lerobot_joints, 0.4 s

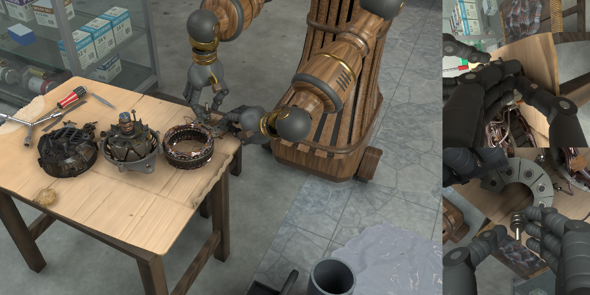R joints 8 -6 92 -6 -100 37, 492 -197 543, 0 0 -100, 80 -60 0, 22, tips 0 -21 144, 23 19 146, 0 19 146, -23 19 146. L joints 36 -14 26 45 -81 -117, 513 -112 525, -30 -79 -54, 20 50 -84, 0, tips 0 7 144, 23 -4 146, 0 -7 147, -23 -8 148. Torso joints 582. Camera 1271 288 1242, -64 -37 -68, -48 88 -2
{"right_j1.pos": 8.0, "right_j2.pos": -6.0, "right_j3.pos": 92.3, "right_j4.pos": -6.0, "right_j5.pos": -100.3, "right_j6.pos": 36.5, "right_grip.pos": 17, "right_thumb_x.pos": 0.0, "right_thumb_y.pos": -20.7, "right_thumb_z.pos": 144.5, "right_index_x.pos": 23.0, "right_index_y.pos": 18.8, "right_index_z.pos": 146.4, "right_middle_x.pos": 0.0, "right_middle_y.pos": 18.9, "right_middle_z.pos": 146.4, "right_ring_x.pos": -23.0, "right_ring_y.pos": 18.9, "right_ring_z.pos": 146.3, "left_j1.pos": 36.3, "left_j2.pos": -14.1, "left_j3.pos": 25.6, "left_j4.pos": 45.1, "left_j5.pos": -80.8, "left_j6.pos": -116.8, "left_grip.pos": 0, "left_thumb_x.pos": 0.0, "left_thumb_y.pos": 7.4, "left_thumb_z.pos": 144.1, "left_index_x.pos": 23.0, "left_index_y.pos": -3.9, "left_index_z.pos": 146.2, "left_middle_x.pos": 0.0, "left_middle_y.pos": -7.2, "left_middle_z.pos": 147.0, "left_ring_x.pos": -23.0, "left_ring_y.pos": -8.3, "left_ring_z.pos": 147.7, "t1.pos": 582.5}

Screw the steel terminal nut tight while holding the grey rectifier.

{"right_j1.pos": 7.9, "right_j2.pos": -5.9, "right_j3.pos": 92.2, "right_j4.pos": -6.0, "right_j5.pos": -100.2, "right_j6.pos": -9.7, "right_grip.pos": 17, "right_thumb_x.pos": 0.0, "right_thumb_y.pos": -20.8, "right_thumb_z.pos": 144.4, "right_index_x.pos": 23.0, "right_index_y.pos": 18.3, "right_index_z.pos": 146.3, "right_middle_x.pos": 0.0, "right_middle_y.pos": 19.5, "right_middle_z.pos": 146.4, "right_ring_x.pos": -23.0, "right_ring_y.pos": 18.4, "right_ring_z.pos": 146.3, "left_j1.pos": 36.4, "left_j2.pos": -14.0, "left_j3.pos": 25.2, "left_j4.pos": 45.0, "left_j5.pos": -80.6, "left_j6.pos": -116.8, "left_grip.pos": 0, "left_thumb_x.pos": 0.0, "left_thumb_y.pos": 5.4, "left_thumb_z.pos": 144.1, "left_index_x.pos": 23.0, "left_index_y.pos": -3.7, "left_index_z.pos": 146.2, "left_middle_x.pos": 0.0, "left_middle_y.pos": -3.5, "left_middle_z.pos": 146.3, "left_ring_x.pos": -23.0, "left_ring_y.pos": -4.1, "left_ring_z.pos": 145.9, "t1.pos": 582.4}
